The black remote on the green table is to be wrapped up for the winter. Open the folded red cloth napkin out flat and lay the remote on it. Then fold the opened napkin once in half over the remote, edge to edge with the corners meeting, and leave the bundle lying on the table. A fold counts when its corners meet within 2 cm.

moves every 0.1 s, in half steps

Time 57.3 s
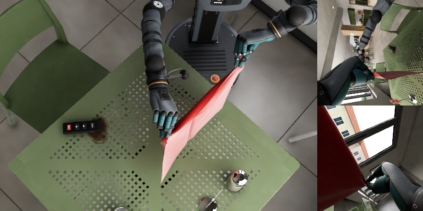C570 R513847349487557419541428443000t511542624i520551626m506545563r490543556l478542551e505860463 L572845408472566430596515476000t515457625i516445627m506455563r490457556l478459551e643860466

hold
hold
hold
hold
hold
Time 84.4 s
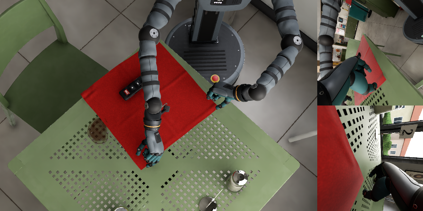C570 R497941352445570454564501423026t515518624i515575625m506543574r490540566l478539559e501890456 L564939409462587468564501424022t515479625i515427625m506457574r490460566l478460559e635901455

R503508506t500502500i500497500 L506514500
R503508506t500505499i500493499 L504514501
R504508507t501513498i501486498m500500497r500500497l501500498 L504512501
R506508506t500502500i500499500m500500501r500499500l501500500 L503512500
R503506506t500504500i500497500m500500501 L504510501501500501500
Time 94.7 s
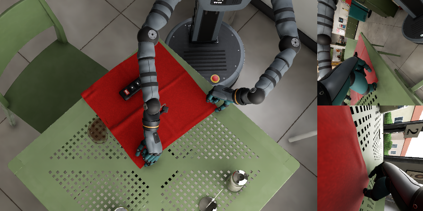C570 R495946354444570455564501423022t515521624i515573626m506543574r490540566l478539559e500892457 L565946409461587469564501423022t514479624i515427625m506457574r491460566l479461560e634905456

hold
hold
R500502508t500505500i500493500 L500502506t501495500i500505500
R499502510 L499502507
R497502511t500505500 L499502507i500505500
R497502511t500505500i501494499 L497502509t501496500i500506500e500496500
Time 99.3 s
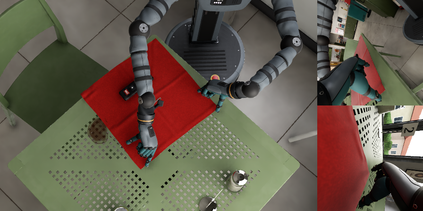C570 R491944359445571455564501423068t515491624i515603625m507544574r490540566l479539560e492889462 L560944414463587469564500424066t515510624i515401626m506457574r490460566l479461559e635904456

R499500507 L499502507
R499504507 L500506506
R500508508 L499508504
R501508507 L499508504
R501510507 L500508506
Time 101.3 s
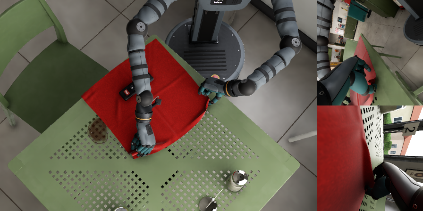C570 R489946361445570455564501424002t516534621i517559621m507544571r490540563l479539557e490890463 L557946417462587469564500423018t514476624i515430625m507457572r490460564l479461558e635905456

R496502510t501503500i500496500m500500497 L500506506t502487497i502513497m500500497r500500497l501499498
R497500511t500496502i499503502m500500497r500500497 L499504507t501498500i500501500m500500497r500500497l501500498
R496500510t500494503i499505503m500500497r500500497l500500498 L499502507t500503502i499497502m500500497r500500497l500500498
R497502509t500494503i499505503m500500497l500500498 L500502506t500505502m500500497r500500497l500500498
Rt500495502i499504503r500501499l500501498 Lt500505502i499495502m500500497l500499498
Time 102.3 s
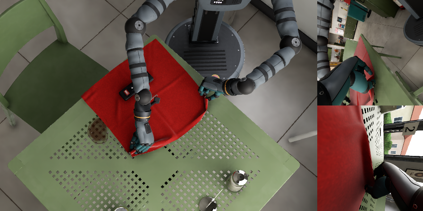C570 R488946363445570455564501423005t515532623i516558624m507544568r490541560l479540555e488890464 L556946418463587469564500423006t515468623i516439624m507456568r490459561l478460555e635906456

R510500496t500498501i499506501m500498504r500500504l500499504 L504502490t501493499i501505499m500499498r500499498l501499498
R513500493m500498504r500500504l500499504 L504502487t500497500i500502500m500500497
R514500491i499505501m499500502r500500502l500500502 L506500486t500502501i499498501m500500498r500499498l500499498
R515500490t500499500m499501502r500500502l500500502 L507500484t500504501i499497501r500500499
R514500491i499504500l500500501 L507502484m500500501r500500501l500501501
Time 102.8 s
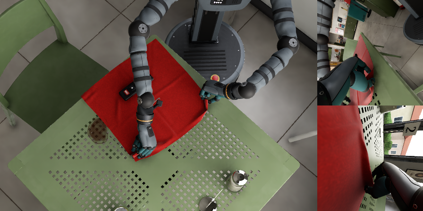C570 R490946359445571455564501423009t515529624i515563625m506543572r490541565l479539559e492890462 L557946414463587469564500423002t515465623i516441624m507456565r490458558l478459552e632905456

R513500493m500501502 L506502489t500503501i500498501m500500503r500501502l500501502
R508500497i500503500r500499501 L506502494m500501504r500501503l501501503
Lt500502501i500499501m499500504r500501503l501501503
Rt500502500i501500500 Lr500501503
Rt501507499i501495499m500500499r500500499l500500499 Lm500500502l500500502
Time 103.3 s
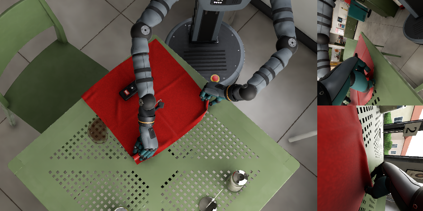C570 R492946358445571455564501423010t515530624i515565625m506543574r490540566l479539560e494891460 L558946413462587469564500423006t515468624i516439625m506456570r490460563l479461556e631905455

Rt501511497i501490497m500500497r500500497l501500497 Lm500500502r500500502
Rt502513496i502487496 Lt501495499i501505499l500500501
R501500507t501510497i502489497m500500497r500500497 L500502503t501490497i501510497m500500499r500499498l500500499
R500498508i501495499m500500497r500500497l501501497 L500502503499498499500t501487496i502514495m500500497l500500498
R497498509i500496499m500500497r500500497 L500502506i502511496
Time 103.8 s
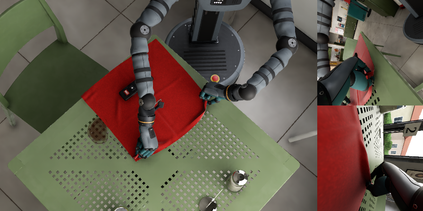C570 R492946358445571455564501424000t516541622i517555622m506543570r490540562l479539556e493891461 L558946412463587469565500424000t516460622i517446623m506456570r490459562l479460556e631905455

R497498509t500505499i500495499m500500497r500500497 L500498506i501506498m500500497r499500497l501499498
R499498510t501506498m500500497r500500497l500500498 L500498506m500500497l501499498
R500498508i501494498m500500497l500500498 L500498506i501506498m500500497r500500497l501499498
R500498508t501507498i501493498m500500497r500501497l500500498 L500498506t500496499i500504499m500500497r500499497l500500498
Rm500500497l500501498 Lt500500501i500500501m500500497l500500498
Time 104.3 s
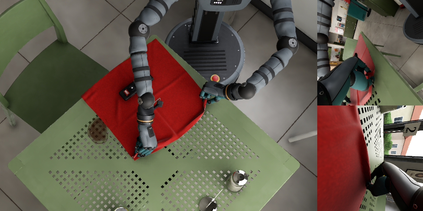C570 R490946360445571455564501423000t516540622i517555623m507544565r491540558l479540553e492890462 L557946413463587468565500424000t516460622i517446623m507456565r490458558l479459553e632905456

R501498507m500501498 L501498504m500499498l500499498
R500498506t500508497i501493497m500501498r499501499 Li500501500l500499499
Rt501509497m500501499l500501499 Lt500498500i500502500m500500501
Rt501508498i501493498r499501499 Li500502499r500500501l500500501
Rt500503499i500497499r500502499 Lt500497499
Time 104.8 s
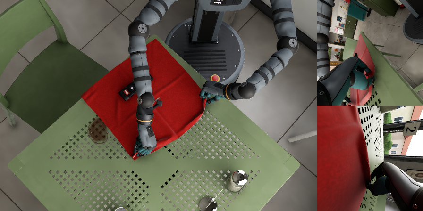C570 R490946360445571455564501423000t516541623i516555624m507545563r490542556l478542551e491890462 L557946413463587468565500424000t516461623i516446624m507456565r490458557l478458552e632905456

R501492507t500501500i500499500 L499494507i500503499e497490497
R497484514m500500501r500501501l500500501 L494484511
R493474518e489482509 L492474514
R490470518m500500502 L489472517
R490468518 L487470519
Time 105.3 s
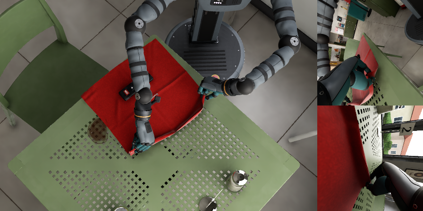C570 R488941363445571455564501423000t516540623i516555624m507545564r490543557l478542552e488887465 L555940416463587468565499424000t516461623i516446624m507456565r490458558l478458553e633902455

R489470520r500500501l501499501 L487468519
R493476516 L492476514
hold
hold
L503500503
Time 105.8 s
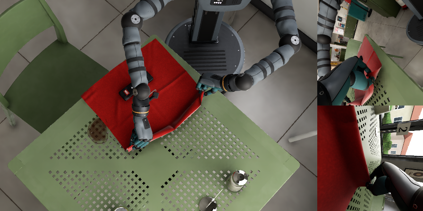C570 R486937364445571455564501424000t516540623i516555624m507545565r490543558l479541553e485884467 L553937418463587468565499424000t515461623i516446624m507456565r490458558l478458553e633900455

hold
hold
hold
hold
hold
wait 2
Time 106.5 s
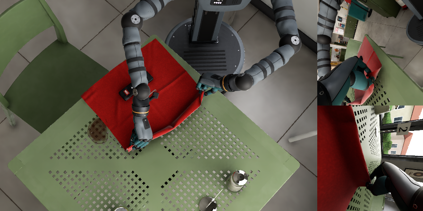C570 R486937364445571455564501423000t516540623i516555624m507545565r490543558l479541553e485884467 L553937418463587468565500424000t515461623i516446624m507456565r490458558l478458553e633900455

R494484514499500499500 L493486513
R485468524499498496500 L485470524499500499500
R476456533499498493500 L475458534497500497500
R475454537497498492500 L469452540494498497500
R472452540496498493500 L468452544
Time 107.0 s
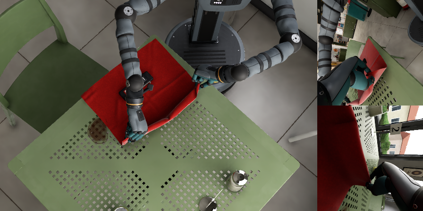C570 R481929370449572453565497424000t516540623i516555624m507545565r490543558l479541553e478882475 L548929425465587466565497424000t515461623i516446624m507456565r490458558l478458553e632895454

R469454543497496494500 L466456546497500497500
R466456543499496493500 L465458547497500497500e477464497
R465460544499498493500t500503499i500497499 L462460550497498497500e480460500
R464466548499498493500t500502500i500498500m500500499r500500499l500501499e475504543 L462464550497498497500
R462474550497498494500e476504547 L461470551497500497500
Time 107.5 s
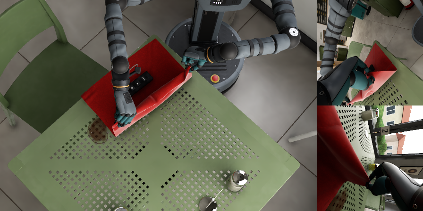C570 R472918382455574450567491426000t515540623i516555624m507545565r490543558l479541553e470883489 L538918437468587463566492425000t515460623i516446624m507456565r490458558l478458553e627885454

R459486550496498493500t500503499i500497499 L459484553496500499500
R458498551497498492500t500503499m500500501 L457498556496498499500
R459510553499496493500l500500501 L457512556
R462520550499496493500r500500501 L459524553497500497500e466486503
R464530546499498493500 L462534550496500499500e465480505
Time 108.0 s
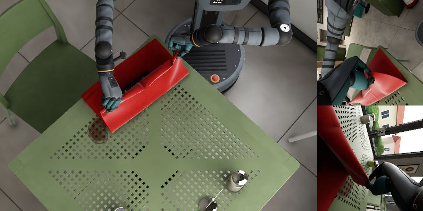C570 R461919396462575446568484429000t515540623i516555624m507545565r490543557l478542552e464889503 L526918452471587460566488426000t515460623i516446624m507456565r490458558l478458553e619880455

R465536544497498494500 L465540547496498499500t500496499e463484506
R468544541497498494500 L469544543497498497500
R471548538499498493500 L471548541497500497500t500497499e458514503
R473548536499496493500 L469552540496500499500e458520503
R473550536496496493500 L472552540496498499500e459520505
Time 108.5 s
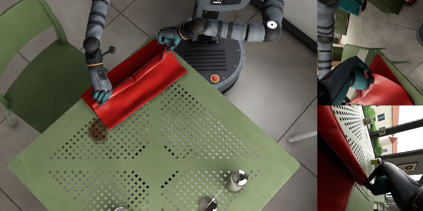C570 R452931406469576444569477431000t515540623i516555624m507545565r490543558l478542553e463894513 L516931463473586457567484427000t515460623i516446624m507456565r490458558l478458553e608880456

R475548534496498493500 L475550537e456534505
R476544530497498494500 L476548533497500497500e463552503
R483534523497498494500 L483540526e465550505
R489524517499498496500 L489528520497498500500e476538504
R497512511499498499500 L494514511497498500500e486524503
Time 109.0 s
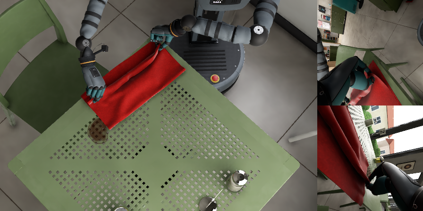C570 R446943413474576441569471433000t515540623i516555624m507545565r490543558l478542553e462896516 L510943471476585454568481429000t515460623i516446624m507456565r490458558l478458553e600890458

hold
R503496503
hold
hold
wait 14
R499498507501500501500 L499500507500500503500
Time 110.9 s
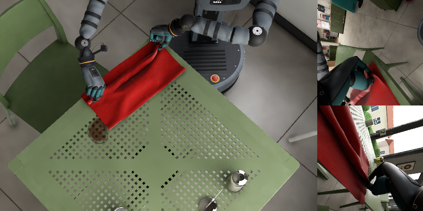C570 R445944413474576440569471434000t515540623i516555624m507545565r490543558l478542553e462896516 L510944471476585454568480429000t515460623i516446624m507456565r490458558l478458553e599891458

R496500513504502501500t500499500i500501500m500500502r500499501l501499501 L496500510501500504500t501501500i500499500m500500502r500500502l501501501
R493500516506502503500t500492501i499507501m500501504r500498503l501498503 L492502514501502507500t500508501i499492501m500499504r500502503l501502503
R490498518504502504500t500486501i499512501m500500505r500497505l501498505 L490502518502502510500t500513501i498487501m500500504r500502506l501502506e496526501
R486498523506504506500t500486501i499511501r500497504l500500504 L487502521503500511500t500512501i499488501m500502505r500500504e494538503
R483498526509504508500m499500503r500499503l500500503 L486500523503500511500m500502505r500500504e493534504
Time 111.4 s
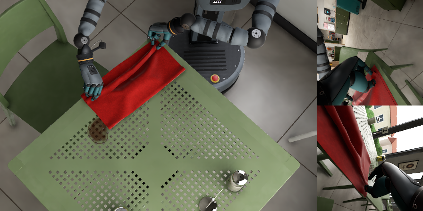C570 R442944417471578445568476431011t515529624i515565625m507545570r490539563l479539557e463897518 L507944475470584456568487428010t515471624i515435625m507456570r490460563l479461558e599896458

R482500527509504508500r500500502l500500502 L483502526503502514500l500500502e493524504
R482500527510504507500m500500502 L482502527502500516500r500500502e493518504
R482498524510502507500r500501502 L483502526503500514500m499499501r500500501e494526506
R483496523507502507500 L486498523502502513500e493530507
R489494520506504506500m500499501 L489496517502502510500m500499501
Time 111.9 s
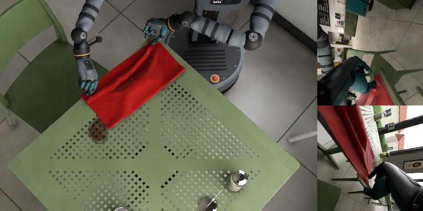C570 R436945424464580452568487427017t515525624i515568625m507545572r490540565l479540559e463897522 L502944481459581458569497427014t515474624i515432626m506457574r490459566l479461560e598903459

R493490516504502504500 L492492514501500507500
R496482510m500499501 L496484510
R497472506m500500501 L499472507
R500458503 L501460504
R503448503 L503450503
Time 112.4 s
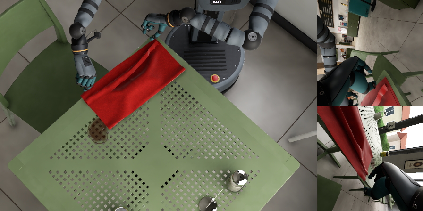C570 R434939426462580454567490427016t515525624i515568625m507544574r490540566l479540559e463897523 L500938483456580459569500427015t515474624i515432626m507456574r490459566l479461560e597902459

R506446500 L503448500e499456496
R506450500 L504452499e497450497
R504468499 L504470499e499466499
hold
L501500501
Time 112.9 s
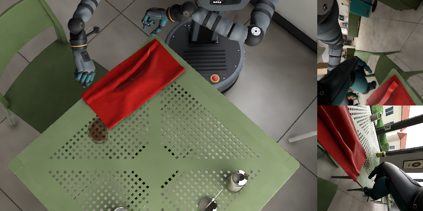C570 R435929426462580454567490427016t515525624i515568625m507544574r490540566l479540559e463896523 L500929483456580458569500427015t515474624i515432626m507456574r490459566l479461560e597893459

R503498503
R504498501t500497500i500503500 Lt500503500i500497500
R511498491504500499500t500492500i500509500 L510500493503500497500t500509500i500491500
R522498480507500496500t500486500i500514500 L518500481506500494500t500514500i500486500e516478496
R529500473508500494500t500484500i500516500 L522500474506500494500t500517500i500483500e520472494
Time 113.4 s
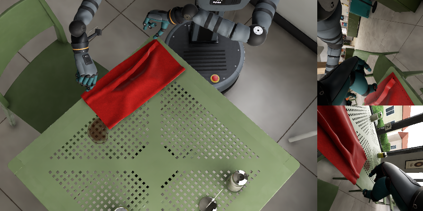C570 R438929423464583457567491426031t515515624i515579625m507544574r490540566l479540559e462896520 L503929480459582461569500427030t515484624i515422626m507456574r490459566l479461560e599891458

R531500469510500496500 L524502473507502493500e520482494
R535502464510500496500 L528504471508502491500e520488494
R538504461508500494500 L531506466508500491500e520498494
R539508460510500493500 L532510464508500491500e520510494
R541510459511500494500 L531514466508500491500
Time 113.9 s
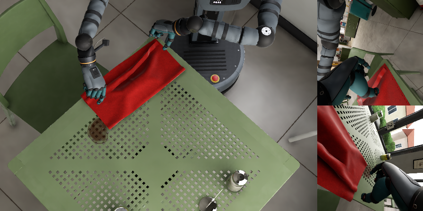C570 R447931412469589466567494426044t515506624i515587625m507544574r490540566l479540559e463892509 L510931470465588468568500427044t515493624i515413626m507456574r490459566l479461560e606888456

R539514460511500494500 L531518466508500491500
R536518463510500493500 L529522467508500491500
R534524469508500494500 L524528473510500490500
R529528473508500494500 L517532480508500489500
R521530479508500494500 L513530487507502490500
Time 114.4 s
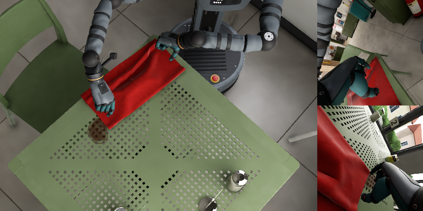C570 R456938402475593474566498425044t515506624i515587625m507544574r490540566l479540559e466890495 L516939463473593476568500427044t515493624i515413626m507456574r490459566l479461560e609895455

R514528486508500494500 L508528491507502493500
R508526494508500494500 L504526496507500493500
R507526499507500496500 L503522500506500494500
R504522501504500499500 L501520501503500497500
R503516503 L503518503
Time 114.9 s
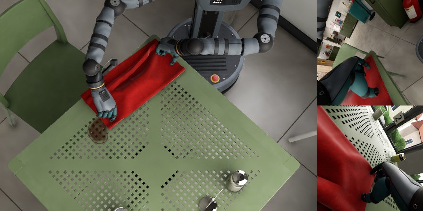C570 R458946400478596480566500425045t515506624i515587625m507544574r490540566l479540559e469891488 L517946462478596481567501426044t515494624i515413626m507456574r490459566l479461560e607899456

hold
R500506503 L501506501
hold
Ri500501500
Lt502500501
R503506500 L504506499499498499500
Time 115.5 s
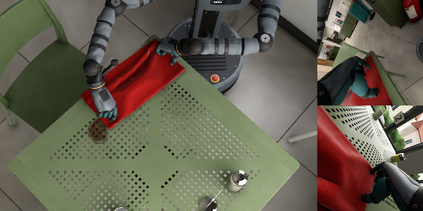C570 R458946400478596480566500425045t515506624i515587625m507544574r490540566l479540559e469892488 L517946462477595480567501426045t514494624i515413626m507456574r490459566l479461560e607900456

R508506497500498500500 L506506497
R514506491500496500500t501502500 L507506496500496500500
R518506487500494500500 L510506493500496500500t502498500i500504500
R520504486500494500500t501504501 L511506491501496499500t502493500i500509500m500500498r500500498l500500498
R521504487500494500500 L511506491501494499500t502489499i501514499m500500497r500500497
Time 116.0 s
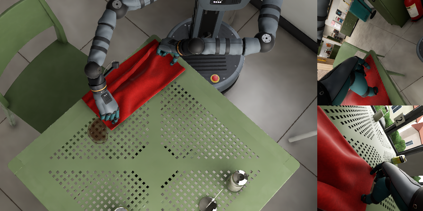C570 R460946397479596479569499427047t514504624i515587625m507544574r490540566l479540559e471892485 L518946461478596480569500428039t513489625i515415625m507456574r490460565l479461559e608899455

R521504487t502505501 L510506493500494500500l501500497
R518504490500496500500t502506500 L508506494499496499500m500500497r500500497l501499497
R513506493t502504500i501496500 L507506499i500505500m500500497r500500497
R508506497500498500500t502508500i501490500m500499498r500500498l500500499 L506506500500498500500i500503500m500500497l500500498
Rt502512500i501486500m500500497r500500497l501500497 Lt501500500m500500497r500499498l500500498
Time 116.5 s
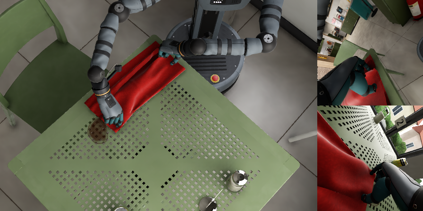C570 R464946394479595479570499429045t514505624i515584625m507544573r490540566l479540559e473892481 L519946460479595479572501430026t514481624i515424625m507456569r490459561l479460555e610899455

Rt502510500i501490500 L504506499t501500500m500500499r500499500l500500499
R501506504m500500497r500500497 Lm500500501r500500501l500500501
Rt501505500i500496500m500500497r500500497l500500498 Lm500500503r500500502l500500502
Rt501503500i500497500m500500497 Li500501501r500500502l500500502
R500506506t501501500i500500501 L500506503t501503501i500499501m500500502r500500502l500500502e494492500
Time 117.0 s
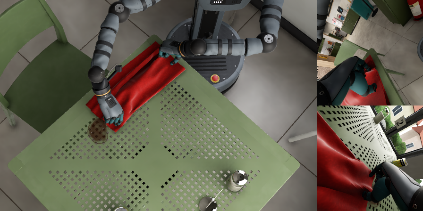C570 R464946394479595478571499429033t514512624i515575625m507544568r490540561l479540555e473892481 L520946459479595479572501431025t514480623i515424625m507456570r490459562l479460556e610899455

R494504511t502491501i500512501m500500502r500500502l500500501 L492504511t501514502i500488502m500500502r500500502e487492502
R490504516t502481500i500521500m500500505l500500504 L487504516t502522501i500476500m500500503r500501503l500500502
R490504516t501477499i500525499m500500506 L486504517t502525500i501473499m500500503r500500502
R493502513503500503500t502479497i501521497r500500502l500499503 L490504513t502524497i501477496r500500502
R494500511t502485496i501517495r500500502l500500501 L493502510t502520495i501484495l500500501
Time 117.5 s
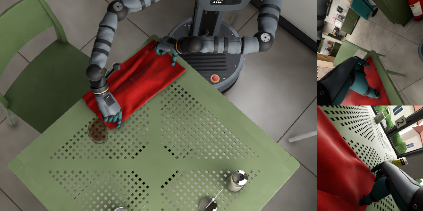C570 R462946396479596479571500429067t514491624i515602625m507544574r490540563l479539559e472892483 L516946463479596479572500431065t514507625i515398625m507456574r490459565l478460558e607898456

R496498510501500501500t502491497i501507498l500500501 L496500507t503514495i501492497
R497496509t500498499r500500502 L497498509501500501500i499500500
R499496507501500501500t499503501i500501500 L499498507t500498501i500502501l501501501
R499498507i500498501 L497498506t499494503
R499498507t500503501 L497498506t499493503
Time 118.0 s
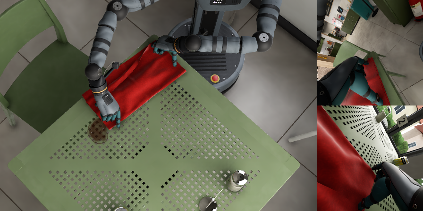C570 R461946397478596481571502429075t515486622i516607623m507544574r491540566l478539560e471892484 L515946464479596480572501431077t516517621i515394623m507456574r490459566l479461560e606898456

R499498507 L496500507
R499498507 L499500507t500498501
R499498507 L500500506
R500498506 L499500504
hold
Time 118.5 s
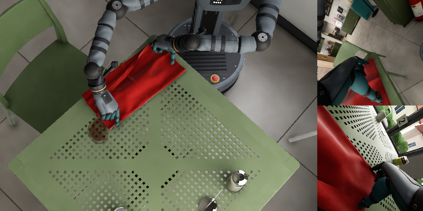C570 R460946398478596481571502429073t515487623i516606624m507544574r491540566l478539560e471892485 L514946465479596480572501431073t515513623i516394624m507456574r491459566l479461560e605898456

hold
hold
Lt500499500
hold
R501498501
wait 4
Lt500499500
hold
hold
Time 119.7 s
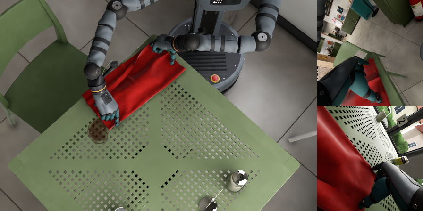C570 R459946398478596481571502429073t515487623i516606624m507544574r491540566l478539560e471892485 L514946465479596480572501431072t515512623i516394624m507456574r491459566l479461560e605898456

hold
Lt500498500
Lt501497500
Lt501497500
Lt501498501
Lt501498501
hold
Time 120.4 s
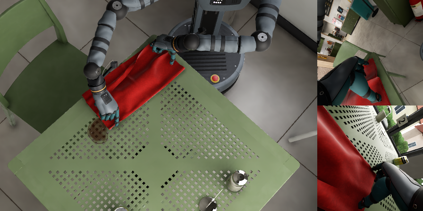C570 R459946398478596481571502429073t515487623i516606624m507544574r491540566l478539560e471892485 L514946465479596480572501431069t515509623i516394624m507456574r491459566l479461560e605898456

hold
hold
hold
hold
hold
hold
hold
hold
Lt501500500
hold
hold
Lt500499500
hold
hold
hold
Lt501500500
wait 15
Lt502500500
R503494503
R504488504501500501500
R503480506503500503500
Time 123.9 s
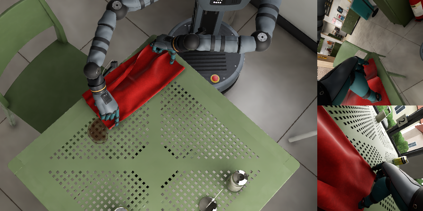C570 R460945398478596481571503429073t515487623i516606624m507544574r491540566l478539560e471892485 L514946465479596480572501431068t516508623i516394624m507456574r491459566l479461560e605898456

R499476510
R493480516
R486488526501500501500 Lt501500500
R483496528503502506500e493492516
R486504526507502510500
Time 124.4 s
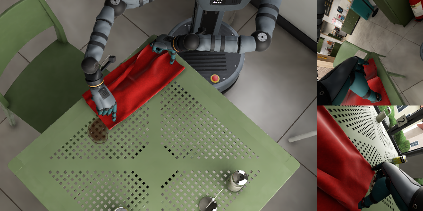C570 R456942403475595483570506429073t515487623i516606624m507544574r491540566l478539560e469890488 L514946465479596480572501431069t516508623i516394624m507456574r491459566l479461560e605898456

R492510520510502510500
R499512513509502508500
R504510507507502507500 Lt500499500
R507506501
R511500494
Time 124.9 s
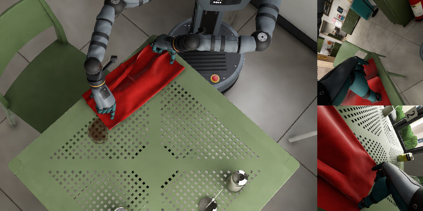C570 R455944405468594490568515429073t515487623i515606624m507544574r491540566l478539560e469889488 L514946465479596480572501431068t516508623i516394624m507456574r491459566l479461560e605898456

R514500489
R518500484
R521500484
R521500484
R518500484
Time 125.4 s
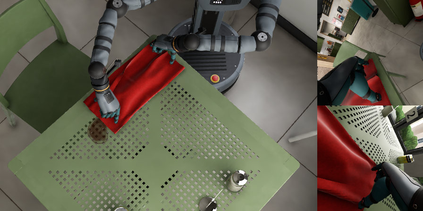C570 R460944401469594490568515429073t515487623i515606624m507544574r491540566l478539560e471889484 L514946465479596480572501431068t516508623i516394624m507456574r491459566l479461560e605898456

R514500489
R511500494
R507500499
hold
hold
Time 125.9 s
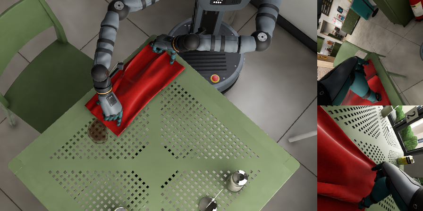C570 R462944399469594490568515429073t515487623i515605624m507544574r491540566l478539560e472889482 L514946465479596480572501431068t516508623i516394624m507456574r491459566l479461560e605898456

Lt501500500
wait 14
Ri500501499
hold
hold
Ri500501500
hold
